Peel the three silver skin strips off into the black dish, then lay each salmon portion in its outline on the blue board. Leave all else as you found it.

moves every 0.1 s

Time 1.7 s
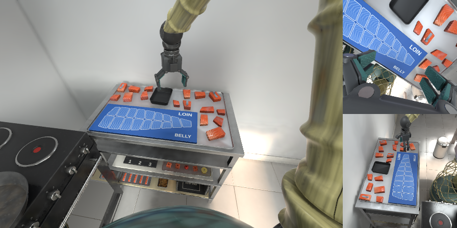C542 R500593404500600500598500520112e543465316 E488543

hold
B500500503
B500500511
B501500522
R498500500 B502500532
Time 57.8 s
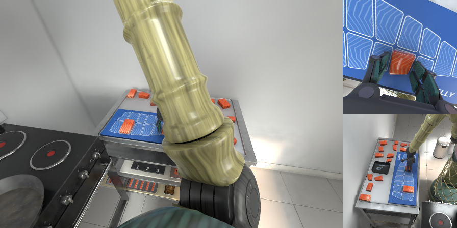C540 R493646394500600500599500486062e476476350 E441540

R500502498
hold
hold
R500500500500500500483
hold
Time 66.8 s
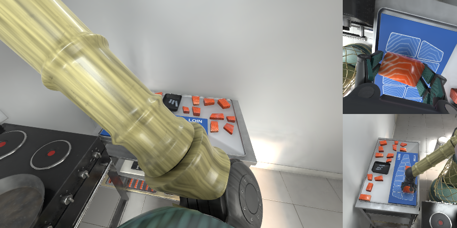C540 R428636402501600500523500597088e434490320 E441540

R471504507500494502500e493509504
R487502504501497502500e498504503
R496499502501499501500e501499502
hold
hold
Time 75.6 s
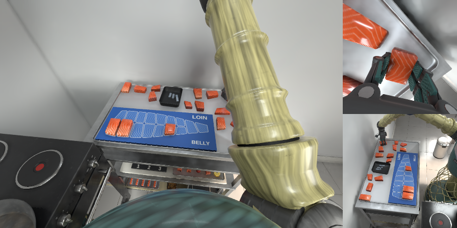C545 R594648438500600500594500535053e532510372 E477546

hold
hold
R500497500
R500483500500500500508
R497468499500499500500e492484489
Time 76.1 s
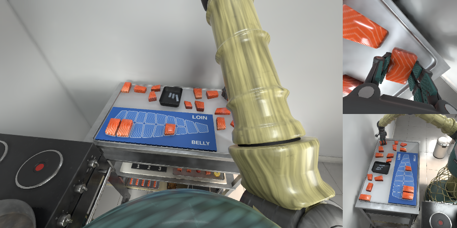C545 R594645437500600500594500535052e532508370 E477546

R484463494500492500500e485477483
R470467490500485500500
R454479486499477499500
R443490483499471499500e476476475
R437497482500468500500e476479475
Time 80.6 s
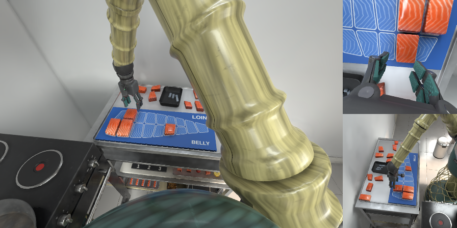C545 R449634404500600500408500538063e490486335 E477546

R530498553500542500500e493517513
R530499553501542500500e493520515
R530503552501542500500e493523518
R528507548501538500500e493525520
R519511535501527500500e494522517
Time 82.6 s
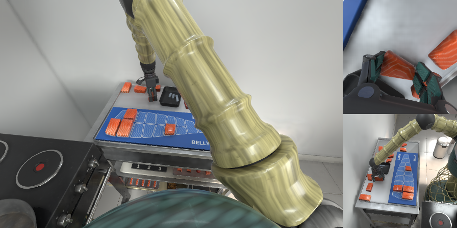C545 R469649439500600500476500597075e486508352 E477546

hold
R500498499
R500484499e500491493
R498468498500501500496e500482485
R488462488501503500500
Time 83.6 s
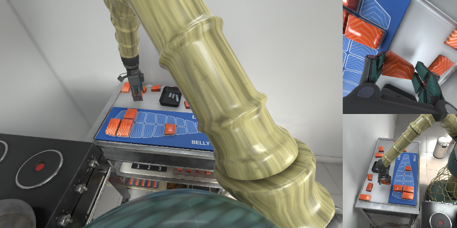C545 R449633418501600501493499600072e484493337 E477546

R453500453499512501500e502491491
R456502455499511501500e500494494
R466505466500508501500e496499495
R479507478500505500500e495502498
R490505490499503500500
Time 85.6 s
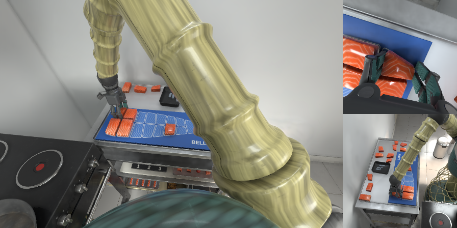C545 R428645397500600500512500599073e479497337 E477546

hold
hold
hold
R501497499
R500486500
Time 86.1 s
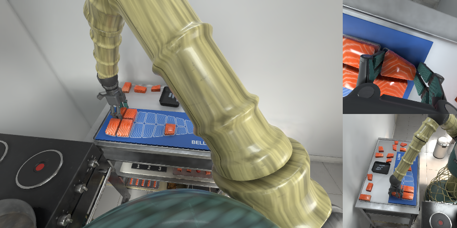C545 R428645397501600500512500599082e479497337 E477546

R500475503
R501481514500497500500
R501495528500493500500
R501504540500491500500
R501505544500490500500
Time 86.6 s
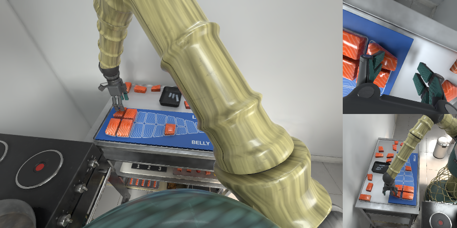C545 R429640410500600500501500600082e484497341 E477546

R501504536500491500500
R500506527500493500500
R500514516
R499519505501499501500
R499512494
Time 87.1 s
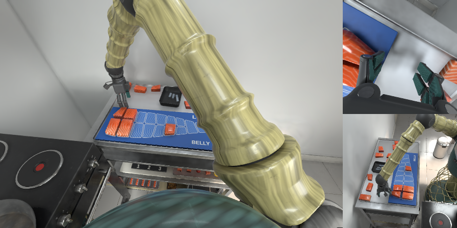C545 R429646420500600500493500600082e487507352 E477546

R499503487
R499499490
hold
hold
hold
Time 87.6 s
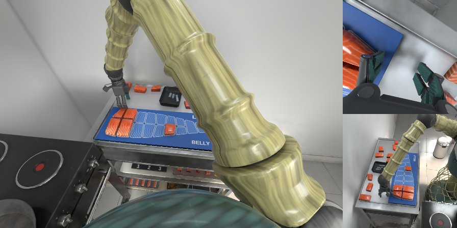C545 R429647418500600500493500600082e486506350 E477546

hold
hold
R499499500
hold
R500499499
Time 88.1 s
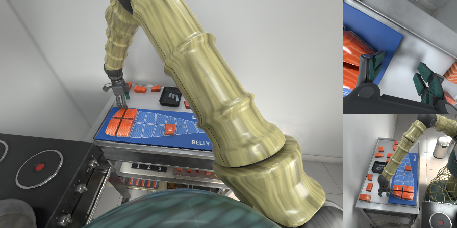C545 R428646418500600500493500600082e486506350 E477546

hold
hold
hold
R500485501
R501471504e504485491
R511469511500501500500e510486495
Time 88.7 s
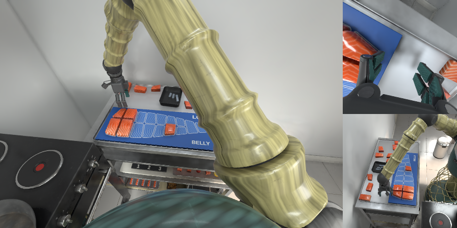C545 R429640418500600500493500600082e487502348 E477546

R522478519
R533487531500501500500
R541495539500502500478
R544499540500502500500
R544499540500502500500
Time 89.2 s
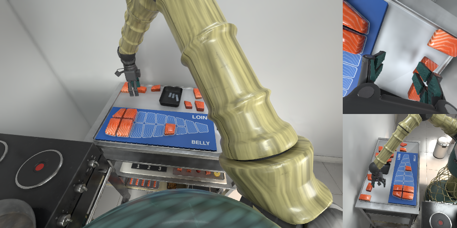C545 R447633435500600500496500600069e500501355 E477546

R544499540500502499500
R544501540500502499500
R543503539500502500500
R539505536501502500500
R528509525
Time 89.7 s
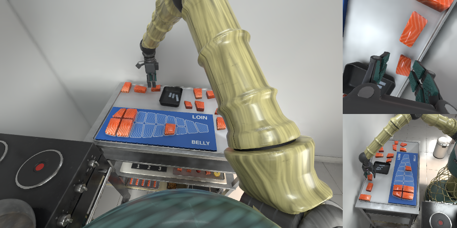C545 R471634457500600500499500600060e515509367 E477546

R515510514
R505507505
hold
R500499499500500500500
hold
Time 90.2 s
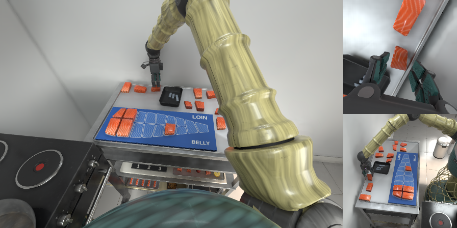C545 R475637461500600500500500600060e517512369 E477546

R499502500
R499510500
R499518501500501500500
R499518501
R499513500
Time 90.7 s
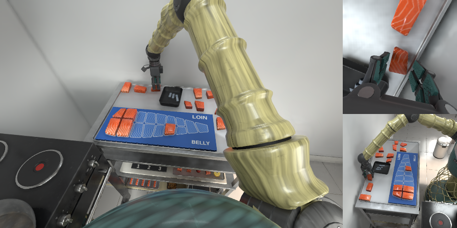C545 R475643461500600500501500600060e516516371 E477546

R500507499
R500503499500500500483
hold
hold
hold
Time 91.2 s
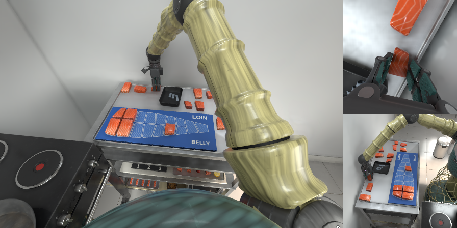C545 R475645461500600500501500600046e516517372 E477546

R500497499
R500483499
R500467498501501500496
R504462486501508500500e499467481
R509468471500518500500
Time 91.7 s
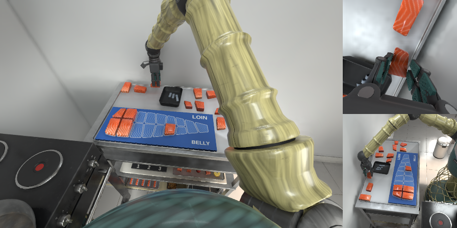C545 R476635458500600501506499600046e517509367 E477546

R514480455499527500500
R519491445499534500500
R521497441499537500500
R520499439499538500500
R520500439499538499500
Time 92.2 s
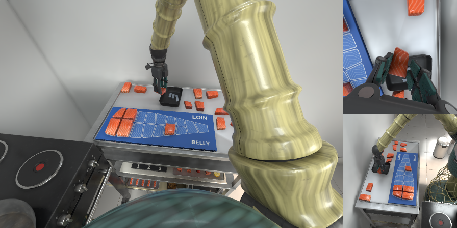C545 R485629429499600501563500577046e512486347 E477546

R520499439499538499500e477474460
R520499439499538500500e478476460
R520500440499538500500
R519501441499537500500
R518503445499534500500
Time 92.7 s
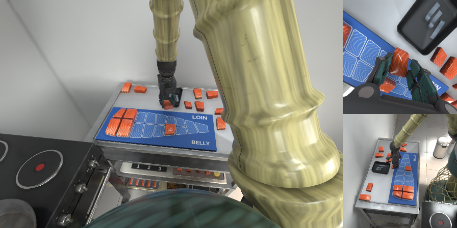C545 R496630396500600500599500516046e502473326 E477546

R513505458500526500500
R508507474499517500500
R504506488499508500500
hold
hold
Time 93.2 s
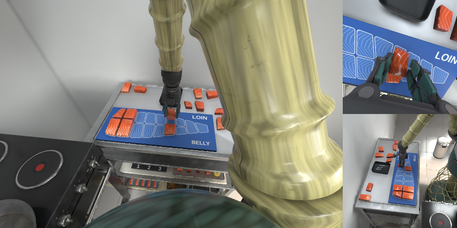C545 R500632383500600500599500488046e499471320 E477546

hold
R499513499500499500500
R498525499500498500500
R499525500
R500517500
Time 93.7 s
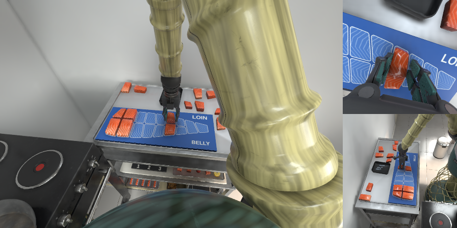C545 R500640383500600500599500490046e500475327 E477546

R500508498
R499503498500500500511
R499501500
hold
hold
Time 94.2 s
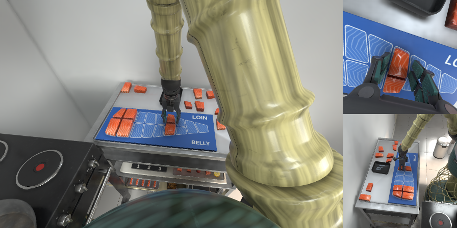C545 R500643383500600500599500490057e500477329 E477546

R500498499
R500492499
R502485501500498500500
R510480507500490499500
R520480514500481499500
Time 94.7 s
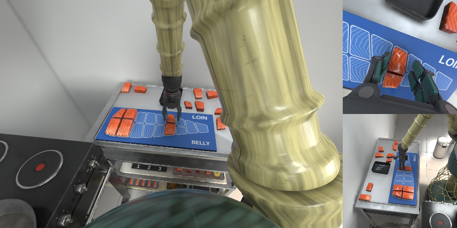C545 R502637384500600500600500496057e502473326 E477546

R531487522499472500500e538493512
R539495528499465500524
R542499530500462500500
R541499529500461500500
R541499528500461499500
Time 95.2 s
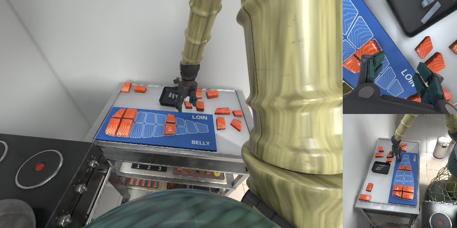C545 R522633399500600499581501558081e529472337 E477546

R541501529501462499500
R539504528501463500500
R536508525500467500500
R525511518500477499500
R512513509501487499500
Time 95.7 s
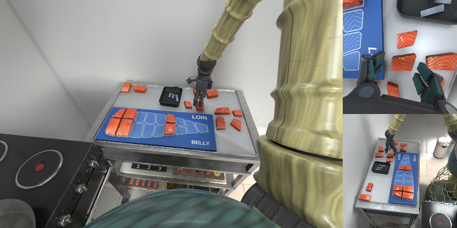C545 R541636413500600499531501595081e556478346 E477546

R503508503
hold
R499499499500500500500
hold
R500501500
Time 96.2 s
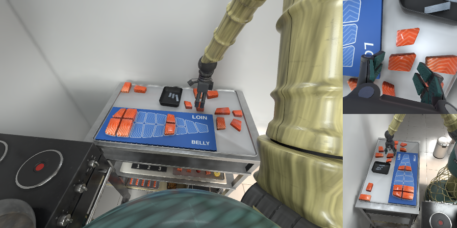C545 R543638413500600500527500596081e558480348 E477546

R500506501500501500500
R501512502500502500500
R501517502
R500517501
R500513499
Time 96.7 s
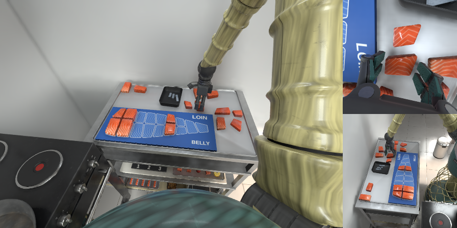C545 R543645414500600500529500596081e557484352 E477546

R500509499
R499505499
R499502499500500500482
hold
R500500500
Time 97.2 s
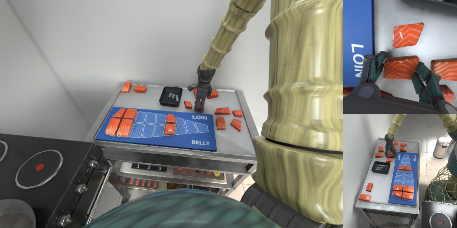C545 R543648414500600500529500596071e557486354 E477546

hold
R500498500
R500486499
R498471498e498481482
R489464494501500500496e492477477
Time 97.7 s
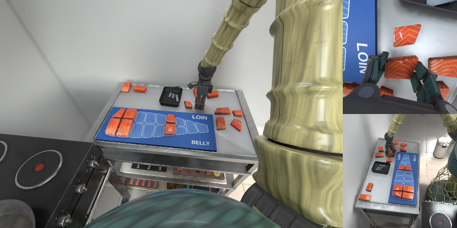C545 R543642414500600500529500596066e557482350 E477546

R476467489
R461479483500499499500
R449490477
R445497475499499500500
R444498474
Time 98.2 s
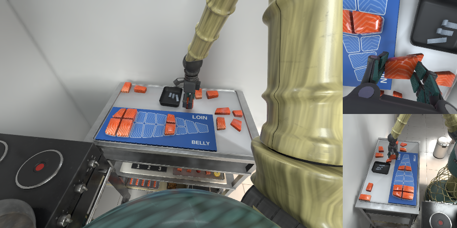C545 R521632404501600500527500596066e541473341 E477546

R444499474500499501500
R444500474
R445501475500499501500
R449503476
R462505482
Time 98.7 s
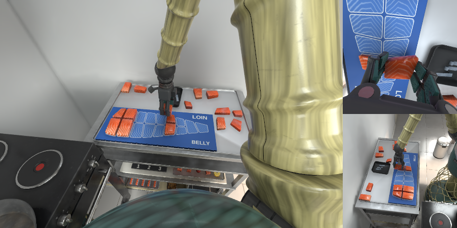C545 R491633390501600500526499597066e520472334 E477546

R477506489
R490505496
R497502499
hold
hold
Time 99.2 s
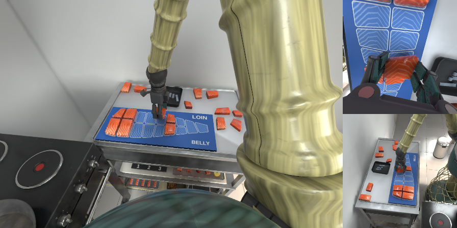C545 R485635387500600500526500597066e516473334 E477546

R500512500
R500524500
R500525501
R500517500
R500508499
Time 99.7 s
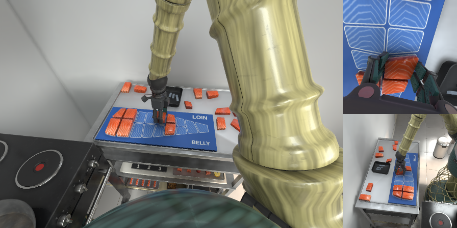C545 R485644387500600500526500597066e513479339 E477546

R500503499500500500511
hold
hold
hold
R500497499
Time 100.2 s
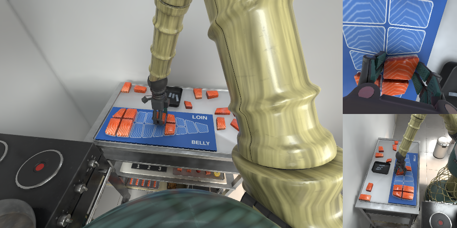C545 R485645387500600500526500597077e513480340 E477546

R500487500
R498476502500502500500e502486484
R492474512500509500500e495490485
R485480526500517500500e487499493
R477489542500526500500e476511502
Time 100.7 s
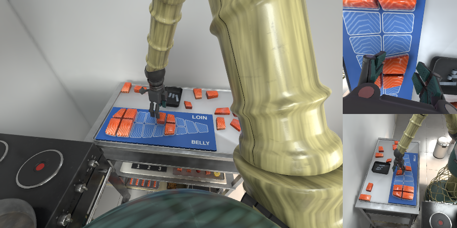C545 R482635393500600500539500592077e511476335 E477546

R472496552500532500512e467521508
R469498555500534500500e463528511
R469499554501534500500
R470500554501534500500
R470500554501534500500
